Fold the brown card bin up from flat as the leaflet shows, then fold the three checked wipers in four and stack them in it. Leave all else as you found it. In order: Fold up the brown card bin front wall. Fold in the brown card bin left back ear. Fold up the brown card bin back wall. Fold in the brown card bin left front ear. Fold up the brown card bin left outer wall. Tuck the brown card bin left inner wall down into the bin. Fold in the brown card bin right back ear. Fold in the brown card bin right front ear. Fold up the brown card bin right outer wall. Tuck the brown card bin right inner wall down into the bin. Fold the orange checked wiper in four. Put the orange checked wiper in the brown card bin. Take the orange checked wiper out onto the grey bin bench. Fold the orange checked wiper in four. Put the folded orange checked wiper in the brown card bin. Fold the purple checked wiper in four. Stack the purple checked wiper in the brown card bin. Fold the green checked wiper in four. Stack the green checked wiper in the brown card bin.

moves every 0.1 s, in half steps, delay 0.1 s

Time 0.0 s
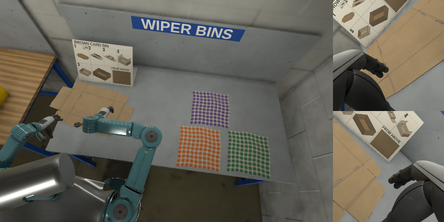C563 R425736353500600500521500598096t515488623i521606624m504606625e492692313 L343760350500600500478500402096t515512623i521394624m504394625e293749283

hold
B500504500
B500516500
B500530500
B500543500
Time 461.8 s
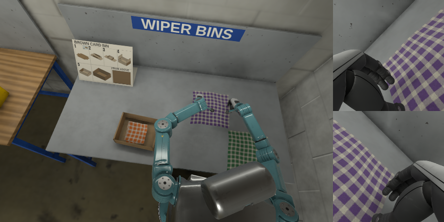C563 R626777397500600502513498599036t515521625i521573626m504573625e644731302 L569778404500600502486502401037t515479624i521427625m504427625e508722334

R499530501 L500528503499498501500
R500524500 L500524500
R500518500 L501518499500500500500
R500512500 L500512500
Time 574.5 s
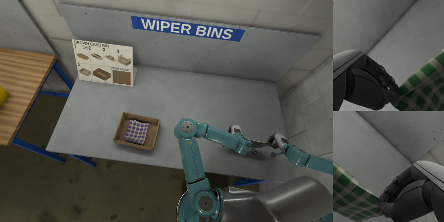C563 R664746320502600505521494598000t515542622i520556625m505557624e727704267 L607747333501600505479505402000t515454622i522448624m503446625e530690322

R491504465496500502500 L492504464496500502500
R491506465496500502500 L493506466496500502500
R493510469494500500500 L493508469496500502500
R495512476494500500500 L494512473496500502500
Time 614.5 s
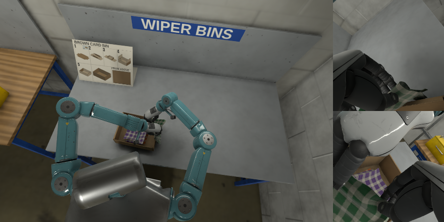C563 R488749359501600500403501476000t516541622i520556624m504555623e554707313 L492749337501600501403501477003t513460623i522442625m505443625e399679341

R472502507 L473502506499502499500e469498496
R476502505501502499500 L473502506500506497500e470498494
R482502505500510497500 L473504506500512497500
R488504505500518497500 L473504503500518497500
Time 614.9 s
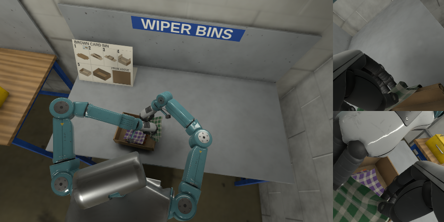C563 R482749360502600500402503480000t516541622i520556624m504555623e550707315 L486749338503600501402503481003t513460623i522442625m505443625e392679340

R490506505500520497500 L476506503500520497500
R493508505500522497500 L477506501500520497500
R493508505500522497500 L476508503500522497500
R493506505500522497500 L476508503500522497500
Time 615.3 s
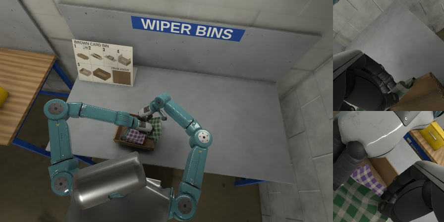C563 R481751361505600500400505495000t516541622i520556624m504555623e551707315 L481751339505600500400505497003t514460623i522442625m505443625e386682339

R494506503500522497500 L479506502500520497500
R494506503500522497500 L479506502500520497500
R494506503501520496500 L478506504500522497500
R493506502501520496500e506488500 L479506505500522497500
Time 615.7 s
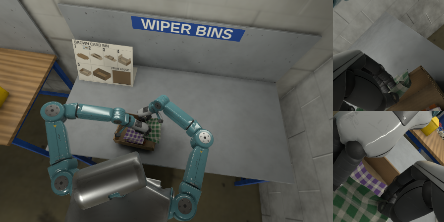C563 R479752362507600499401508512000t516541622i520556624m504555623e552706314 L477752340508600499401508512003t515460623i522442625m505443625e380688338

R496506502500518497500 L483506504500516497500
R499502501500512500500 L490504502500512500500
R500500500500506500500 L494500500500506500500
hold
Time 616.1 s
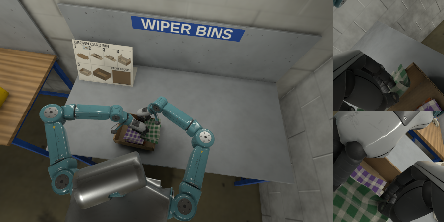C563 R479753362508600498403509521000t516541622i520556624m504555623e553704314 L474753340509600498403509521003t515460623i522442625m505443625e378692338

L500500500
hold
L500502500
R494502497 L494502497500502500500
R487504496500502500500 L488504495
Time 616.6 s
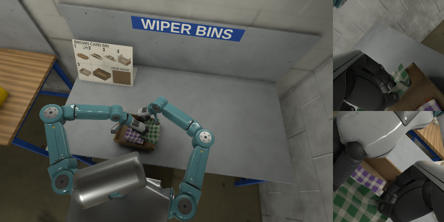C563 R479753362509600498403509521000t516541622i520556624m504555623e553705314 L474753340509600498403509521003t515460623i522442625m505443625e377692338

R481508494500504497500 L483508495500502500500e487500494
R478510494 L477512496499504499500e481504491
R476512497501502499500 L474512496500504497500
R474516498500504500500 L473514497
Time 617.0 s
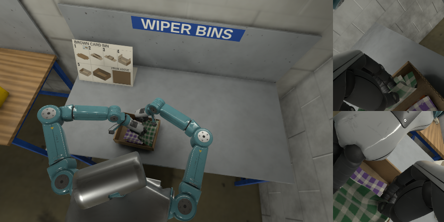C563 R475755360510599498403510523000t516541622i520556624m504555623e550705315 L470755339509600498403510524003t515460623i522442625m505443625e373693336

R476516500 L476514500500502500500
R477516501500502497500 L477514501499504499500
R479516502 L478516504
R480518504500500497500 L478518504500500497500
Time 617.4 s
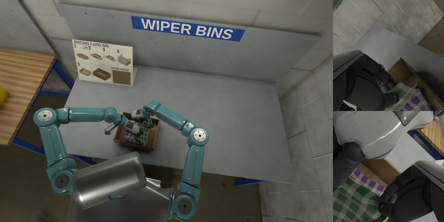C563 R469758361511599498404511525000t516541622i520556624m504556623e545706317 L465758339511599497404511525003t515460623i522442625m505443625e369697334

R482520505 L480520504
R482520505500500497500 L480522504
R480520504 L479522505499500499500
R480520504499500499500 L480520504
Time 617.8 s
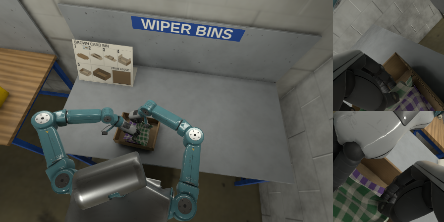C563 R466762362513599497404513525000t516541622i520556624m504555623e540708318 L460762340512599497404512525003t515460623i522442625m505443625e365700331

R480520504 L480520504500500497500
R482520505 L480520504
R480520504501500499500 L482520505
R480518504 L481520507
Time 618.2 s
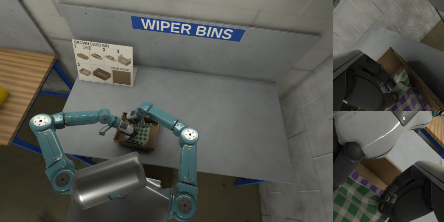C563 R461767362513599496404514525000t516541622i520556624m504555623e535710318 L456767341513599497404514525003t515460623i522442625m505443625e362703329

R480518504 L479518505
R482518505 L479518502
R479518505 L479518505
R479516505 L479518505
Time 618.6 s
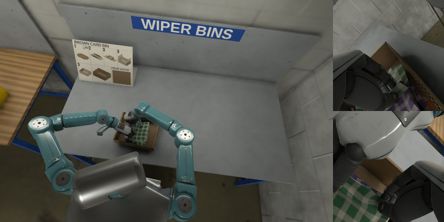C563 R457771363514599497404514525000t516541622i520556624m504555623e530713318 L452771342513599497404514525003t515460623i522442625m505443625e359705327

R483514504 L483514504
R487510502 L487508502
R493504502
L499502501
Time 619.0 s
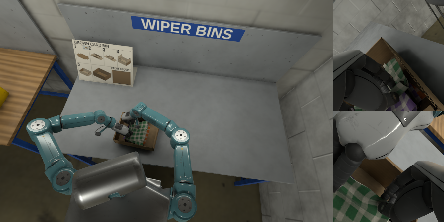C563 R454773364514599497404514525000t516541622i520556624m504555623e526714318 L448773343513599497404514525003t515460623i522442625m505443625e358707325

hold
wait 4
Lt502484494
Rt501511496i500492497m500497499 L500498500t501488496i499509497m500504498
R497500500t500503499i500497499m500500501 L497498500t501491498i499507498m500503499
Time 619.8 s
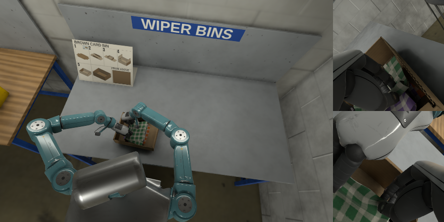C563 R454773364514599497404514525000t516541622i520556624m504556624e526714318 L448773343513599497404514525003t515460623i521442625m505443625e358707326

R496498502t499493502i501504501m500505502 Lt501493498i499506498m500502499
R494498500t499493502m500504501 L497498500t500499500i500503499m499500500
R493496502t499487502i501509502m500508501 L496498502t500507501i500497500m499495500
R492494503t500495501i500503501m500502500 L493498502t500505501i500500501m500499500
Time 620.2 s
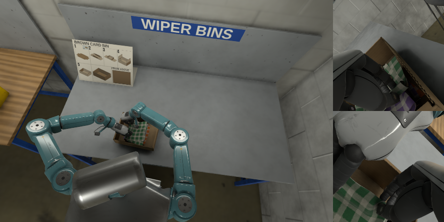C563 R452773364514599497404514525011t515534624i521560625m504560625e525714318 L447773343513599497404514525005t515462624i521441625m504442625e357706325

R490488502500500503500t500493500i500506500m500506500e494488503 L492496500t500510500i500494500m500494500e494492497
R490482502500500506500t500501500i500500499m501500500 L490492502t500503500i500499500m500499500e493488496
R496464502500502508500t500495500i500505500m500505500 L490480502500500503500t500507500i500494499m500494500
R500442500502504513500t500499500i500501500m500501500 L493468502500500506500t500501500i500499500m500499500
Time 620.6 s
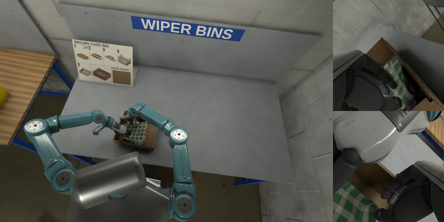C563 R450768365510599497404510525019t515530624i521564625m504564625e525711319 L445771343513599497404513525016t515469624i521438625m504438625e356704324

R516434501504508514500t500493500i500507500m500506500 L493454502502496507500t500506500i500494500m500494500
R533440500503512511500t500499500i500501500m500501500 L490446502502492510500t500501500i500499500m500499500
R544454499503516508500t500494500i500506500m500506500 L482446502500488508500t500507500i500494500m500494500
R548470495502520507500t500499500i500501500m500501500 L475450504500486508500t500501500i500499500m500499500
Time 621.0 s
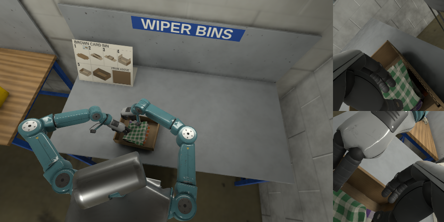C563 R456756365501600500406501534027t515526625i521568625m504568625e538707318 L443760344507600499402507520024t515473624i521433625m504433625e354699322

R551482492500522503500t500494500i500505500m500506500e563478487 L468460503500482506500t500506500i500494500m500494500
R555486493500524500500t500499500i500501500m500501500 L463472505500478506500t500501500i500499500m500499500
R559490491500524500500t500495500i500504500m500504500 L458482505499474504500t500506500i500495500m500495500
R563492490500524500500t500499500i500501500m500501500 L455486505500472503500t500501500i500499500m500499500
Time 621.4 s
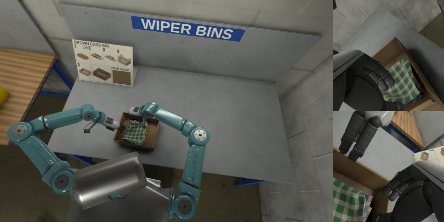C563 R468752363500600500413500550035t515522624i521572625m504572625e551703315 L434753345503600500400503504033t515477624i521429625m504429625e347696315

R570494488499524499500t500496500i500504500m500504500 L448488504500472503500t500505500i500495500m500495500
R573494485499524499500t501499500i500501500m500501500 L442490504500472503500t501501500i500499500m500499500
R565496488499522499500t501497500i500503500m500502500 L448494504500476503500t501504500i500496500m500496500
R552500490500516500500m500501500e541490475 L459496504500482503500i500498500m500498500
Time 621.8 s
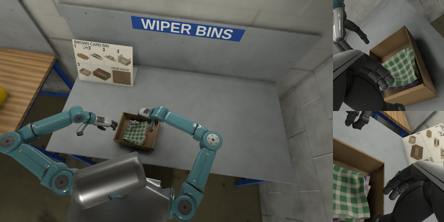C563 R483751360500600500424500565040t515519624i521575625m504575625e564701309 L423751346501600500401501483039t515480624i521426625m504426625e340697303

R531502493500508500500t500498500 L473500503499488501500
R511500497 L489500501499496501500t500501500
hold
L501500501
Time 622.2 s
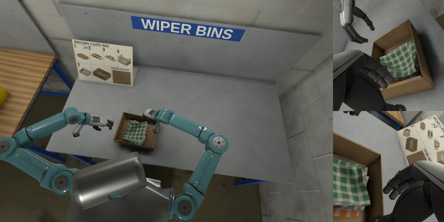C563 R487751359500600500426500567043t515517624i521576625m504576625e567700307 L419751346500600500402500479043t515482624i521424625m504424625e339698300

hold
hold
R510498498500504500500t500499500i500501500m500502500 L493498502500496500500t500502500i500498500m500498500
R522494493500508500500t500498500i500502500m500503500 L486496504500494500500t500503500i500497500m500497500
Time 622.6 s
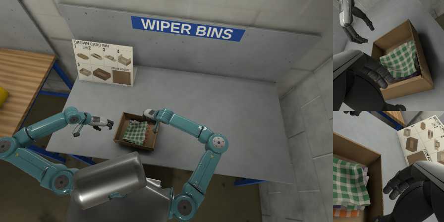C563 R487751359500600500427500568044t515517624i521576625m504576625e568700306 L419751346500600500403500478044t515483624i521424625m504424625e339698300

R536490487500510500500t500496500i500504500m500505500 L479492505500490500500t500504500i500496500m500496500
R546490482500512500500t500498500i500502500m500502500 L474488508500488500500t500502500i500498500m500498500
R550490480500514500500t500494500i500506500m500505500 L469488510500486500500t500505500i500495500m500495500
R549488482499516499500t500498500i500502500m500501500 L468488509500486500500t500502500i500498500m500498500
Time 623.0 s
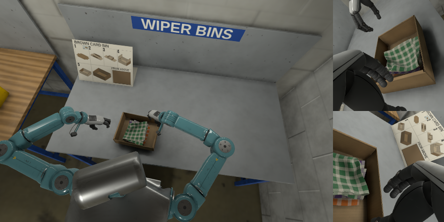C563 R497749356500600500433500574051t515514625i521580625m504580625e576699300 L414749348500600500405500469051t515486624i521420625m504420625e337698296

R550488483499516499500t500493500i500507500m500506500 L468488509500486500500t500507500i500493500m500493500
R550488483500514500500t500498500i500501500m500502500 L468490509500486500500t500502500i500498500m500498500
R551488482500514500500t500493500i500506500m500507500 L471490509500486500500t500507500i500493500m500493500
R550488480499514499500t500498500i500501500m500502500e531488463 L471488509500486500500t500502500i500499500m500499500
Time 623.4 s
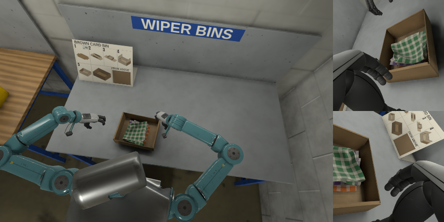C563 R507746352500600500442500582060t515509625i521585625m504585626e583698293 L407746350501600500409501459061t515491624i521415625m504415625e335699290

R549490482499514499500t500493500i500507500m500507500e528488463 L469488510501486501500t500507500i500493500m500494500
R549490482500516500500t500498500i500502500m500502500e526490462 L469488510501486501500t500502500i500498500m500498500
R550488483500516500500t500493500i500507500m500507500 L469488510500486500500t500507500i500493500m500493500
R550488483500514500500t500497500i500503500m500502500 L469488510499486501500t500502500i500498500m500498500
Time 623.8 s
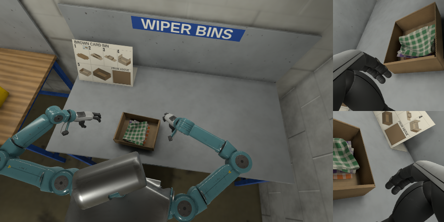C563 R518744348500600500452500588071t515504625i522590625m504590626e589696284 L400744352501600500413501450071t515496624i521410626m504410625e334700286

R549488482500514500500t500492500i500508500m500507500 L468490509499486501500t500507500i500493500m500493500
R550490480497514500500t500497500i500503500m500503500 L468490509500486500500t500503500i500498500m500498500
R551488482499514499500t500492500i500507500m500508500 L471488509500486500500t500508500i500493500m500493500e499508483
R550488483500516500500t500497500i499503500m500504500 L471488509500486500500t500503500i500498500m500497500e499508486
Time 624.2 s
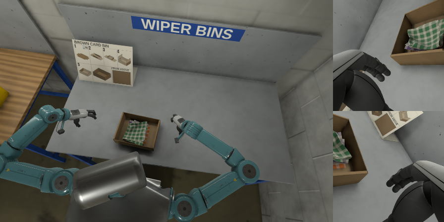C563 R529741344500600500461500592084t515497625i522597626m504596626e594696274 L393741354500600500419500441083t515502624i522404626m504405625e333701283

R549488482500516500500t500492499i499507500m500508500 L469488510500486500500t500507500i500493500m500492500e501508487
R547488483500514500500t500497500i500503500m500504500 L471490509500488500500t500503500i500498500m500496500
R539492487500510500500t500495499i500506499m500506500 L475492507500490500500t500506499i500493499m500493500
R528494490499508499500t500496499 L482494505500492500500
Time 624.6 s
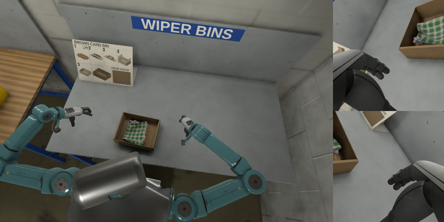C563 R539739341500600500471500596096t515491624i521604625m504603626e598696265 L387739356501600500425500434096t515509624i522398625m504398626e333702280

R515496495 Lt500504499
hold
L500500500
hold
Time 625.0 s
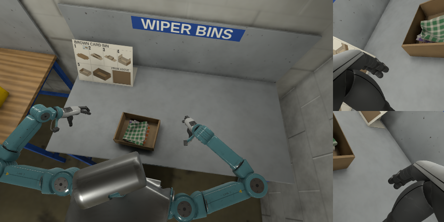C563 R541738340500600500473501596096t515488623i521605625m504606626e598695264 L386739356501600500426500432096t515513623i522394624m504394626e333702280

hold
hold
hold
hold
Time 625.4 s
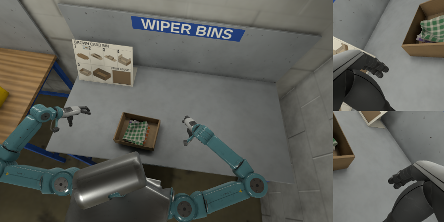C563 R541738340500600499473501596096t515488623i521605625m504606626e598695264 L386739356501600500426500432096t515513623i522394624m504394626e333702280

hold
hold
hold
hold
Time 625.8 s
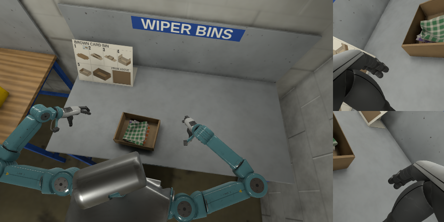C563 R541738340500600499473501596096t515488623i521605625m504606626e598695264 L386739356501600500426500432096t515513623i522394624m504394626e333702280

done
